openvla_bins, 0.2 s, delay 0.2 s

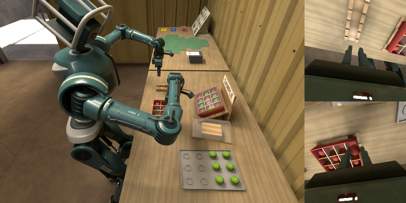R 113 60 947, 3 79 61, -9 61 -79, 31. L 47 -195 1216, 3 79 62, -9 62 -78, 20. Base. Camera 746, -4 -78 -62

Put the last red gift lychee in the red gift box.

128 135 135 128 128 128 68 128 128 128 128 128 128 46 128 128 128
